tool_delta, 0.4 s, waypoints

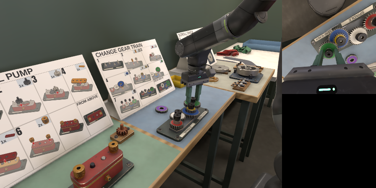R 217 372 752, 0 100 0, -89 0 -45, 36. Camera 442, 0 42 91, 100 1 0

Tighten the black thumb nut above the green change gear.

R500499500500500389500
